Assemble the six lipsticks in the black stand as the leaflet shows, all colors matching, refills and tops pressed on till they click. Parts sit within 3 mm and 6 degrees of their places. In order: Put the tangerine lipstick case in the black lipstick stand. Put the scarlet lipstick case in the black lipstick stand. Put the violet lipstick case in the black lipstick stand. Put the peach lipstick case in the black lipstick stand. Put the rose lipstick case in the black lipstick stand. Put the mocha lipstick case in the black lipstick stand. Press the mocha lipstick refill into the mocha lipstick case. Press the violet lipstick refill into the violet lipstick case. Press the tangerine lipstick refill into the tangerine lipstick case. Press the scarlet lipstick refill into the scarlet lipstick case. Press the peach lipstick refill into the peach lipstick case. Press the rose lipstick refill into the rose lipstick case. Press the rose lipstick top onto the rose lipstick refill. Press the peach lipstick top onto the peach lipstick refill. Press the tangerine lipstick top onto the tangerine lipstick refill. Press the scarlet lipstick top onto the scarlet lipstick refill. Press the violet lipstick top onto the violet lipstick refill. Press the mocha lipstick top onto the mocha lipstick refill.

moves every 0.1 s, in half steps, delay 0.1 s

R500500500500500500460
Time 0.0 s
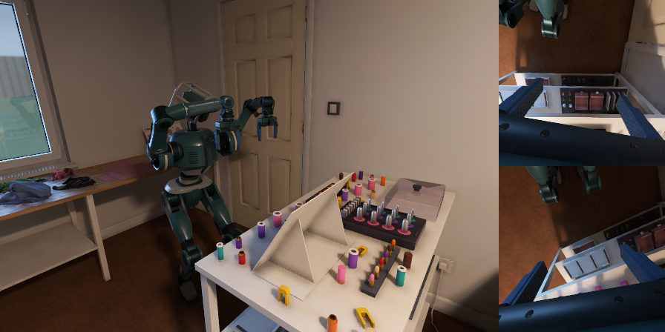C517 R469574585500600500581500558110e400531560 L522579656500600500580500559110e499537726

R501506486501506502460
R503514466503514503460
R504526442505526503460
R506534422508538504460
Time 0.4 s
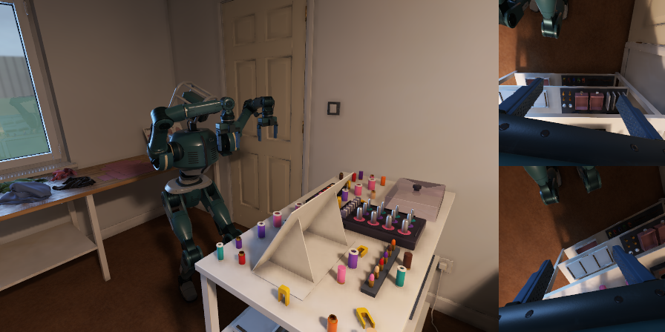C517 R469576581499600501585500553085e400532559 L522579656500600500580500559110e499537726

R509538413512550506460
R512538413514556504462e494528471
R510538417515560503500e493526475
R511534421514560501500
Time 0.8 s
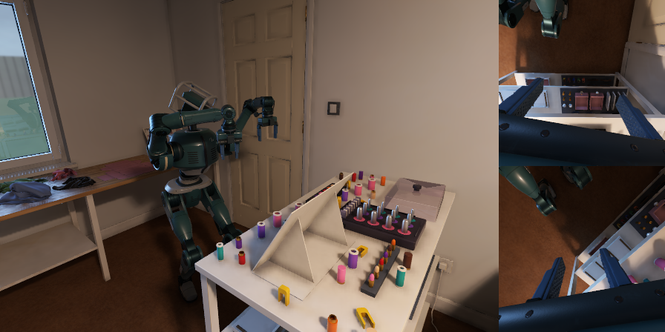C517 R471584563498599511598500519049e399538553 L522579656500600500580500559110e499537726

R512532426514560499500
R512530429514560499500
R510530430515558496500
R512530433513558494500
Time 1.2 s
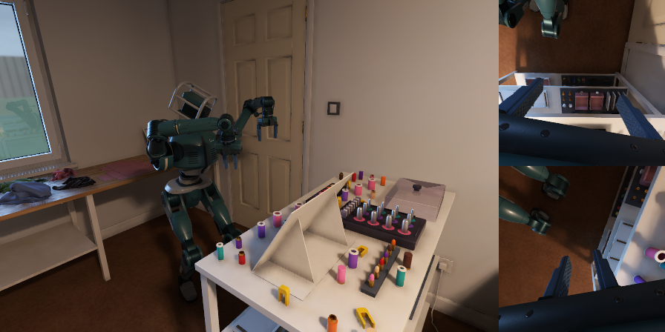C517 R473591547505597522597500475033e397545547 L522579656500600500580499559110e498538726

R514530432514560491500e484520480
R514528432514560491500
R513526430512560490500
R513528430511560488500
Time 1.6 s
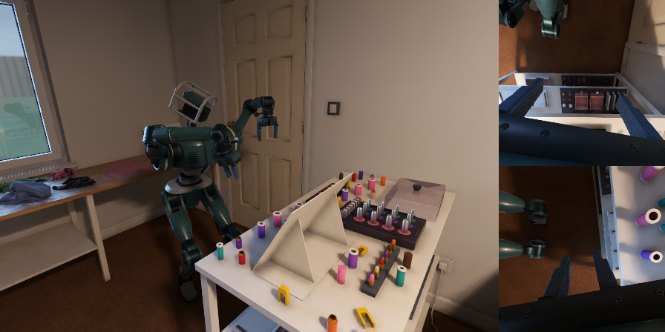C517 R476597533522594526577500436033e394550543 L522579656500600500580499559110e499537726

R514528429508558488500
R515528426508558488500
R515528423507560487500
R512530420506560485500
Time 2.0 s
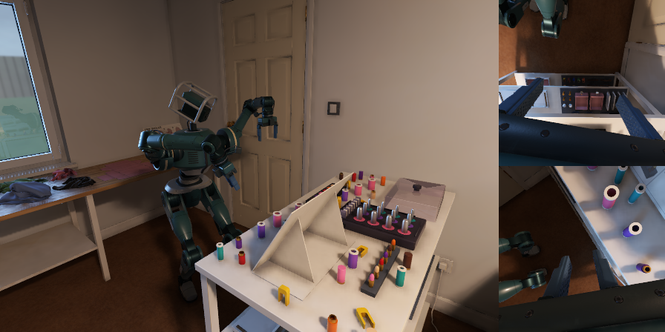C517 R479603518539590519543500410033e390554539 L522579656500600500580500559110e498538726

R514532419502560483500e485510491
R513534415502560483500e492508494
R514540409500560484500
R513546405497558484500
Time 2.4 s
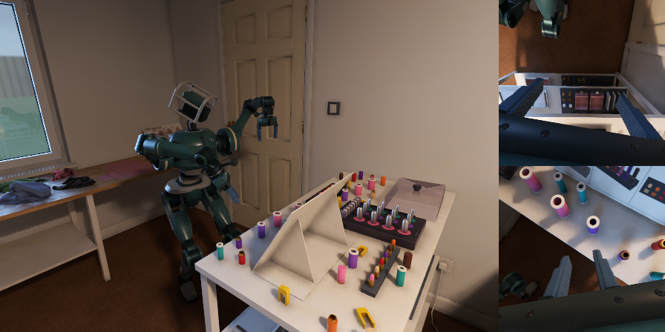C517 R481610500554584500500501400033e387557537 L522579656500600500580500559110e499537726

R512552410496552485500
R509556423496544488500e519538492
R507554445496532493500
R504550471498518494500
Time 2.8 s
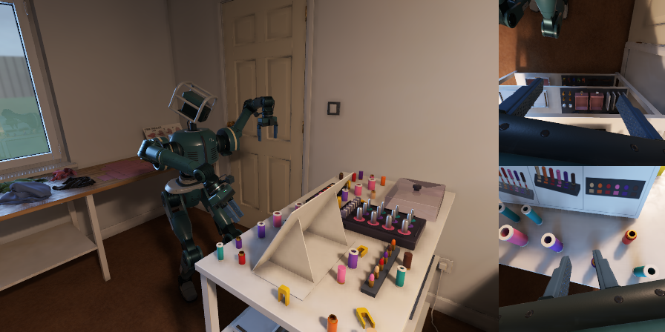C517 R483621482558579479465500406033e390564536 L522579656500600500580500559110e499537726

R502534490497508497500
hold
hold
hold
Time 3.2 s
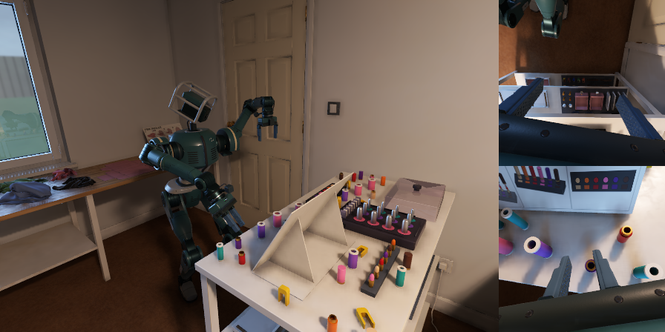C517 R483627480558578474460500409033e392567535 L522579656500600500580499559110e499537726

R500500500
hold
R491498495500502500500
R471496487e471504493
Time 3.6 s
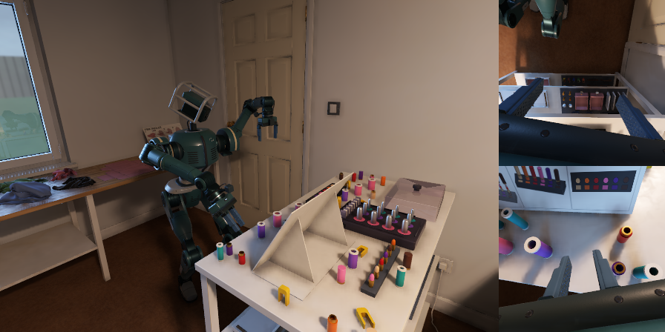C517 R483627480558578474460500409033e392567535 L522579656500600500580499559110e499537726

R444490476499504498500e446502487
R418486463499508498500
R408480457500510497500
R401482454500512497500
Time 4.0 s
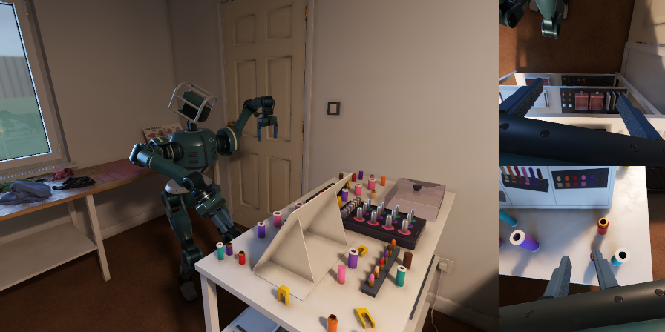C517 R470625474557577471456499410033e382567533 L522579656500600500580500559110e499537726

R401482454497514497500
R401482454497514497500e423508501
R401482454497514497500e430508503
R400484453497516497500
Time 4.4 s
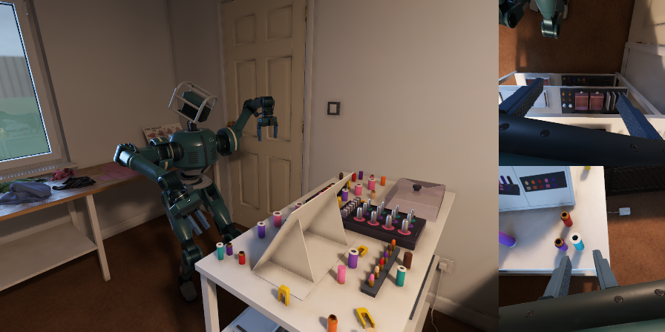C517 R449621465556575465447500415033e366566533 L522579656500600500580500559110e499538726

R401480454497516497500
R401480454497516497500
R401482454497516497500e444522510
R400482453496518495500e448518512
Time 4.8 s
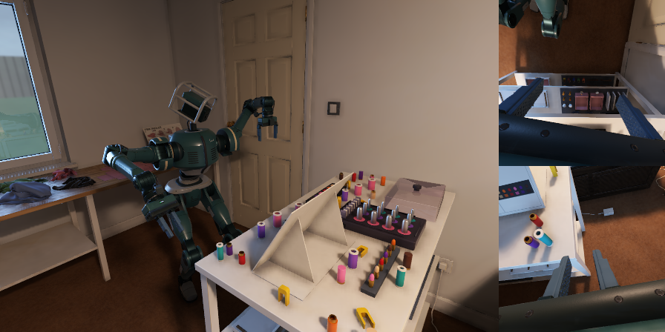C517 R428617455553573457438500422033e352568535 L522579656500600500580500559110e499538726

R398484454496518495500
R401480454497516497500
R399480456497516497500
R401482454497516497500
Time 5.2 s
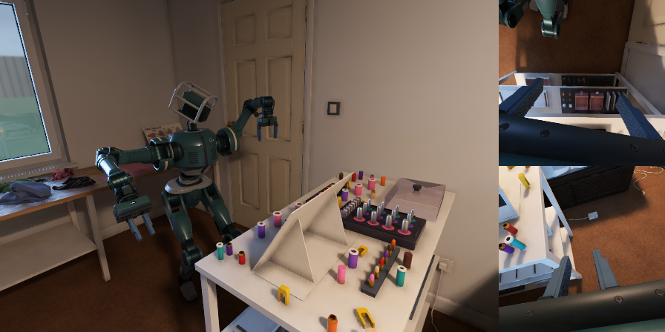C517 R407613446550571449429500430033e342571538 L522579656500600500580500559110e499538726

R398482454497514497500
R401482454496514498500
R402484456496512498500
R409484458497510500500
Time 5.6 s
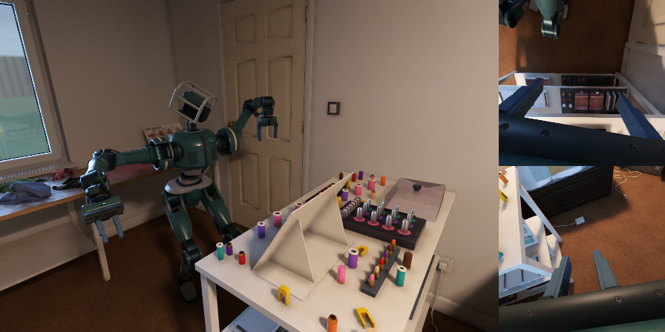C517 R385610437545568443422500438033e338573539 L522579656500600500580500559110e499538726

R423488465499508498500
R443490474499506498500
R460494483
R482496491
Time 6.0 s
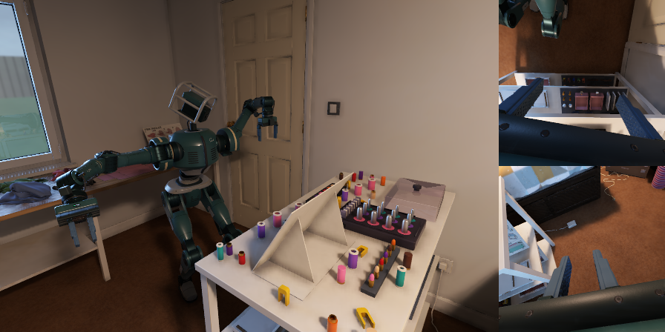C517 R371607431543567440419500442033e340575538 L522579656500600500580500559110e499538726

hold
hold
hold
B502500502
B510499510
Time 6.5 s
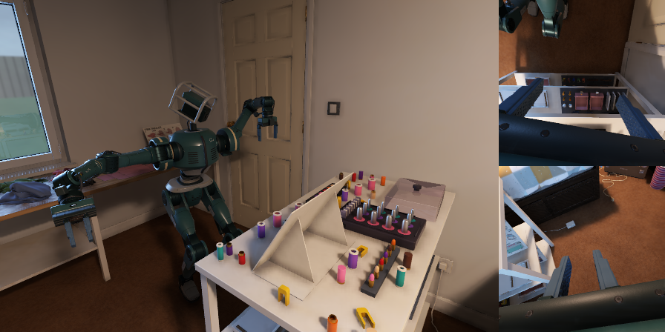C517 R369607430543567440419500442033e341575537 L522579656500600500580499559110e499538726

B521498521
B533498533
B544498543
B553498552
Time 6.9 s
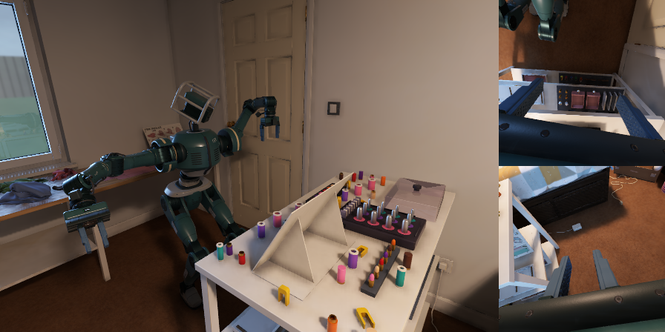C517 R390607419547567443423500436033e352575527 L527579655501600500576499565110e498538724

B560497560
B565497565
B568498567
B568498567
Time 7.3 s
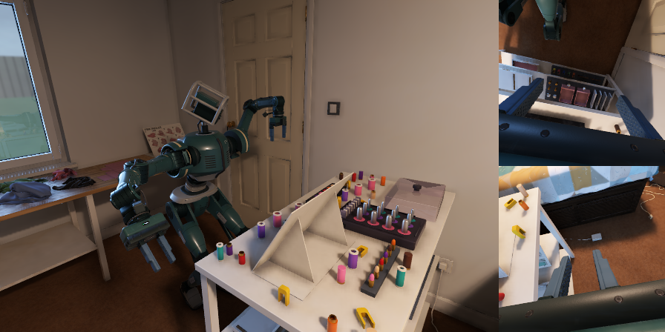C517 R447607398557567452435500424033e388575499 L539579655500600500563499577110e499538718

B565498565
B560498561
B554498555
B547498547
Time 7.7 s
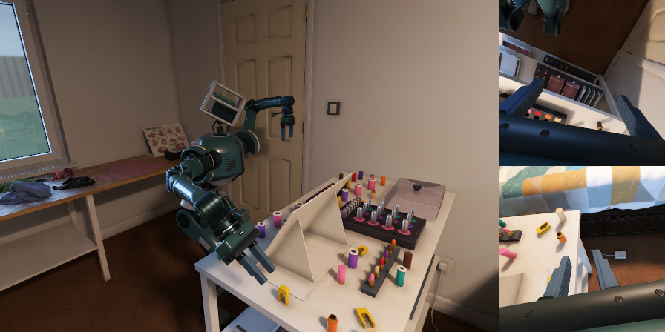C517 R503607388564567462449500414033e434575475 L552579656500600500550500587110e501538711

B537498537
B526499526
B514499514
hold
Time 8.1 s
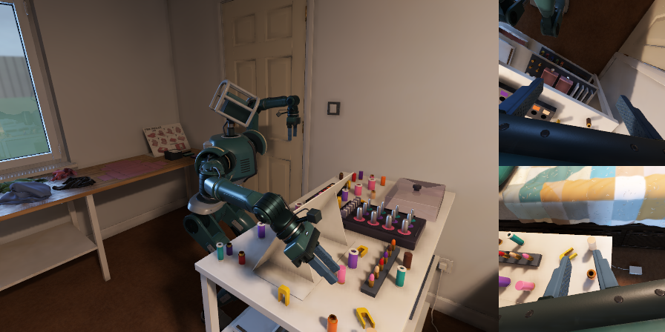C517 R544607387568567470460500409033e464575466 L560579659500600500539500592110e503538708

hold
hold
hold
hold
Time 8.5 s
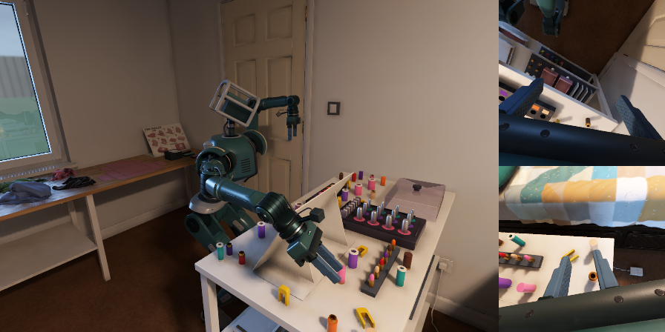C517 R544607387568567470460500408033e465575465 L560579659500600500539500592110e503538708

hold
R500524500
R502550499
R502572499
R504580499
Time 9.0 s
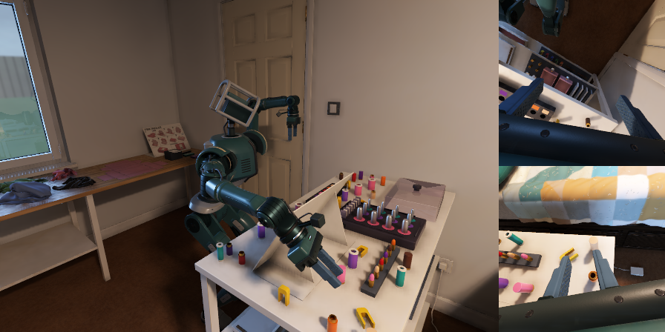C517 R544612387568567470460500408033e465577465 L560579659500600500539500592110e503538708

R503572500
R503552500
R500526500
R500508500
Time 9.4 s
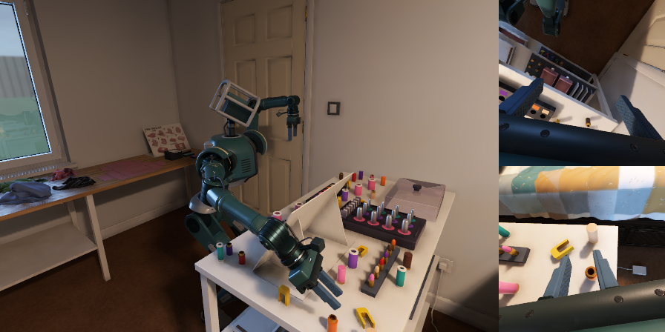C517 R545625387568567470460500408033e465583464 L560579659500600501539499592110e504538708

hold
hold
R496506495
R492512491
R494516492
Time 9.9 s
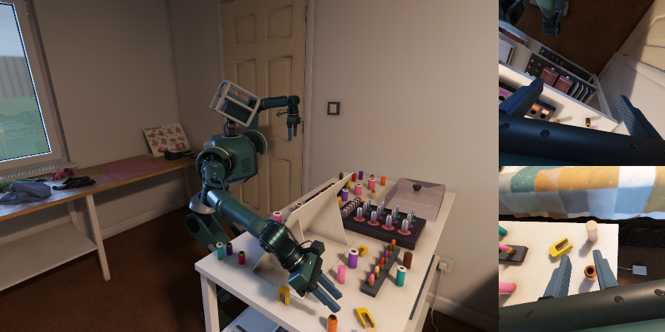C517 R544627386568567470460500408033e466584464 L560579659500600500539500592110e504538708

R497518497
R499522498
R499530498
R500536500
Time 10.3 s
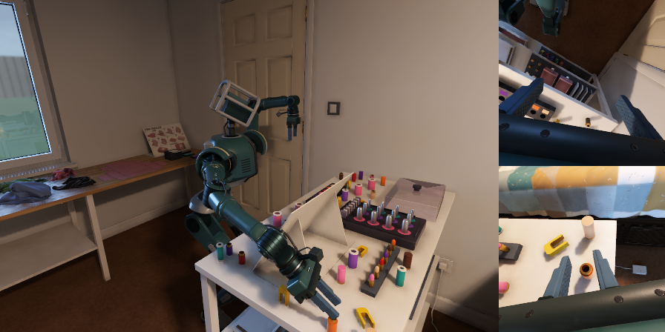C517 R544631385568567470460500408033e467586465 L560579659500600500539500592110e504538708

R500534500
R500528500
R500522500
R503516500
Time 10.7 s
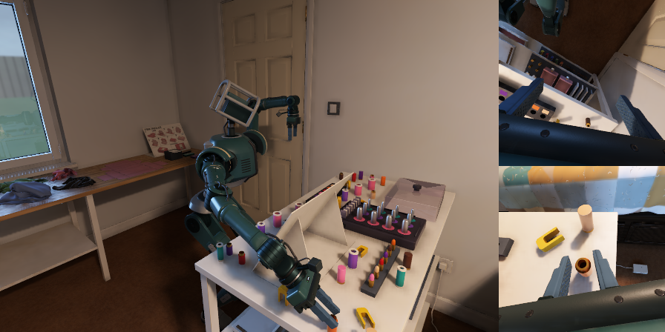C517 R543638385568567470460500408033e468589465 L560579659500600500539500592110e504538708

R502510499
hold
hold
hold
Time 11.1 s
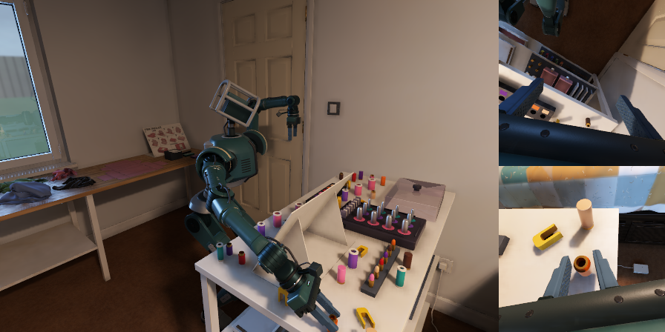C517 R544640385568567470460500408033e469591465 L560579659500600500539499592110e504538708

hold
hold
R498500501
hold
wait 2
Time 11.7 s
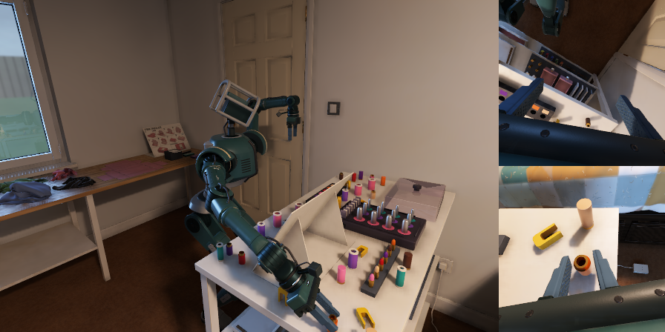C517 R544640385568567470460500408033e469591465 L560579659500600501539499592110e504538708

R500500500502500499480
hold
hold
hold
R500496500
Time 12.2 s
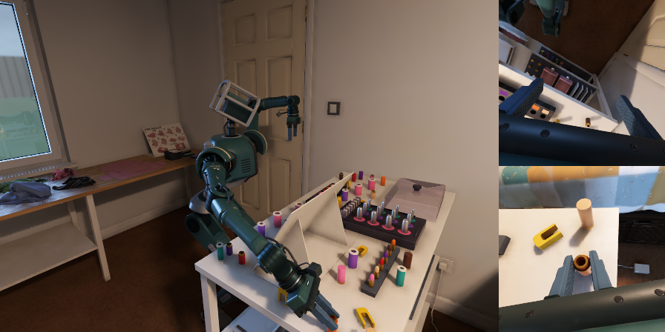C517 R543640385568567470460500408023e469591465 L560579659500600501539499592110e504538708

R500474500
R500444500
R500414503503502500500
R502398509506502501500
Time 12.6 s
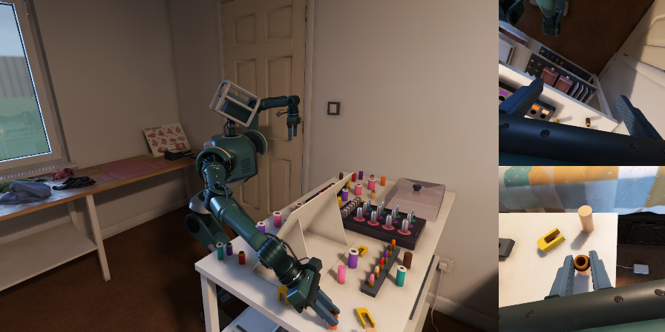C517 R543635385568567470460500408023e467588465 L560579659500600501539499592110e504538708

R504390515510502502500
R506390523513502503500
R512392534518504503500
R513398544523504502500e519444510
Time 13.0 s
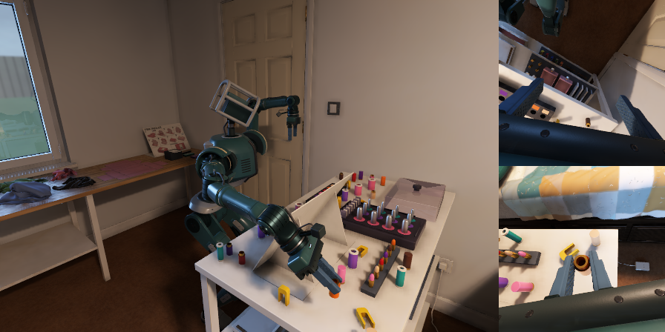C517 R544613388567569474458506409023e466578465 L560579659500600501539499592110e504537708

R520404559524502504500
R524414571523502502500
R529424583520500502500
R531434588517498502500
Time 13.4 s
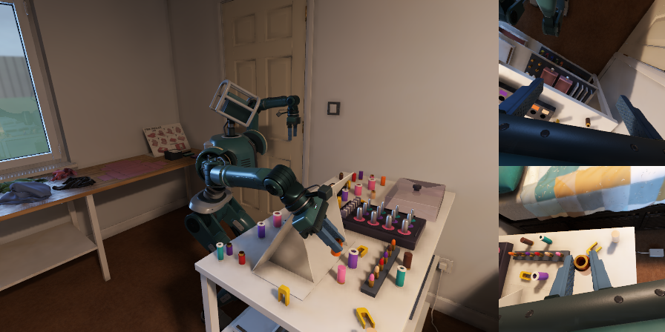C517 R548593400565574484456520413023e469567467 L560579659500600501539499592110e504537708

R532442593
R533446597503496500500
R533448597497494500500
R534452599494492499500e484474508
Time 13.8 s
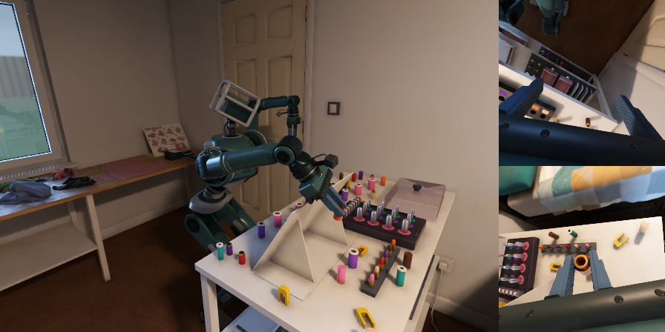C517 R555580419565576490456525414023e464561468 L560579659500600501539499592110e504537708

R535456600490490498500e486472509
R535460600487490497500e490474510
R535462600485490497500
R534464602483490495500
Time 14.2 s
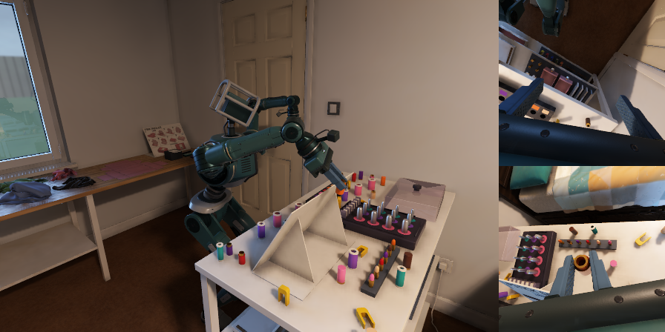C517 R563570440566574489462520410023e461555470 L560579659500600501539499592110e504537708

R533468604483488495500
R535472606482486497500
R536476607482484497500e518468519
R536482607483484495500e521466522
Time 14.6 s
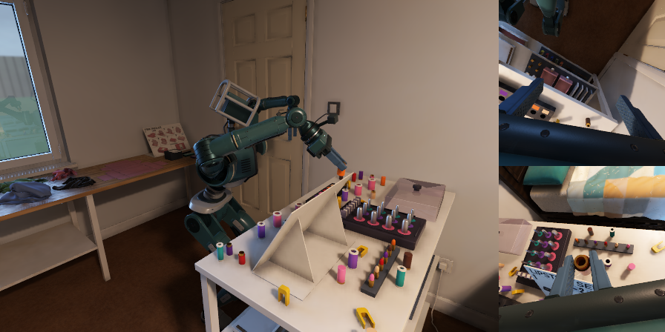C517 R570563461569571485470509405023e462550473 L560579659500600501539499592110e504537708

R534488609485484494500e522470521
R534496609486484496500e528474521
R534504612489482496500e532474523
R531512611492480496500e533478525
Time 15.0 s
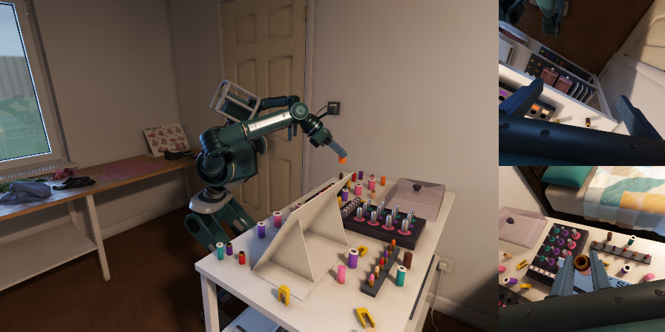C517 R578560484573566485481498402023e468543477 L560579659500600501539499592110e504537708

R530522612493480498500
R529530608497480500500
R529538608498480501500
R528544607500480503500
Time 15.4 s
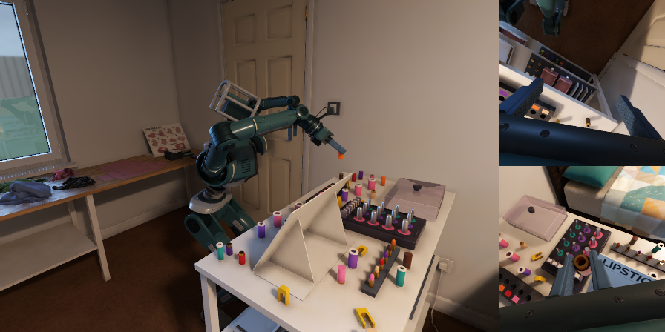C517 R585564508576565492495493400023e475539483 L560579659500600501539499592110e504538708

R525546606503478503500e548492528
R525550603503478503500
R525552601503478503500
R527554602504478502500
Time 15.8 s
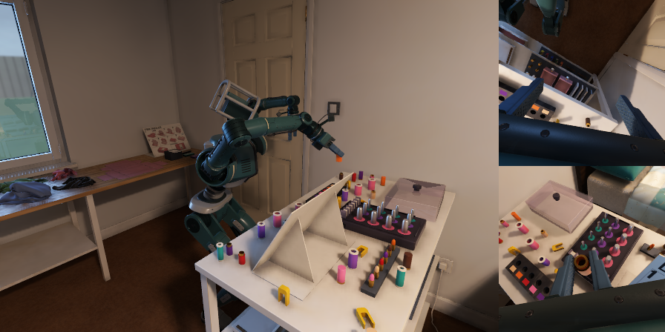C517 R590574530575566504510494401023e486538489 L560579659500600501539499592110e504537708

R525552603504478502500
R525552603504478502500e558512540
R527552602504476502500e559516544
R525554601503476500500
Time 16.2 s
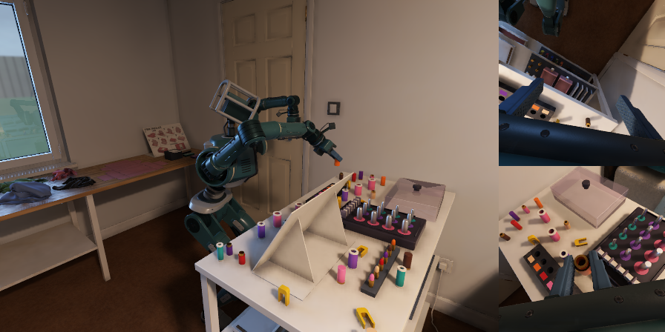C517 R596585552572567517526496404023e499541496 L560579659500600501539499592110e504538708

R525554601503476500500
R526556598503478500500
R524562596503478500500
R523568592503478500500
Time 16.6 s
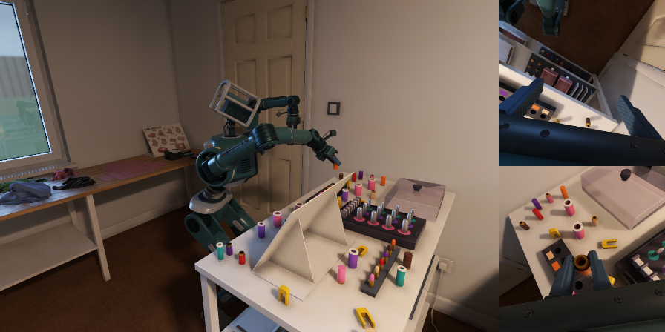C517 R602597573567568530542498409023e512547506 L560579659500600501539499592110e504538708

R521576583502480499500
R521582573502482499500
R516588557502486499500e536550541
R510588538502492499500
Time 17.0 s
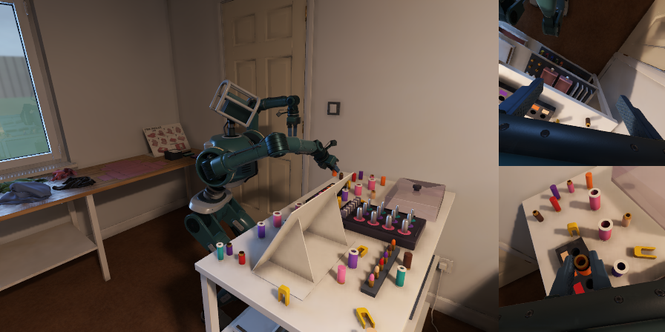C517 R607612591562567541555499417023e523558516 L560579659500600501539499592110e504538708

R505574519502496499500
R502556506
R502530499
R500510500
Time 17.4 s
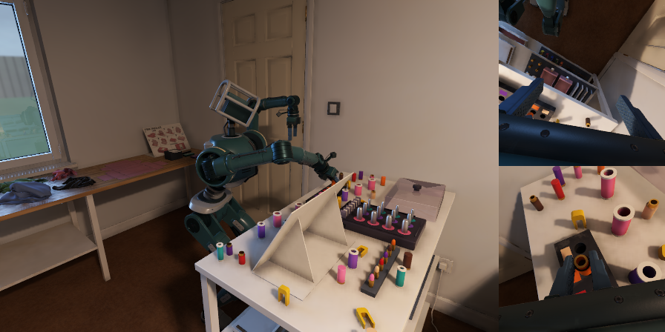C517 R608628596560567544559500419023e528566521 L560579659500600501539499592110e504538708

hold
hold
R502502499
R506504498
R507504499
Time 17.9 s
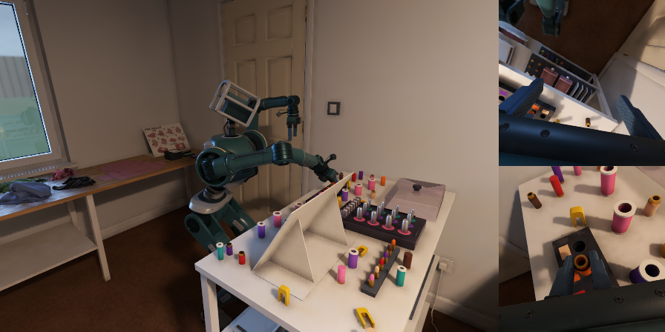C517 R609630596560567544559500419023e528567521 L560579659500600500539499592110e504538708

R507502499
hold
hold
hold
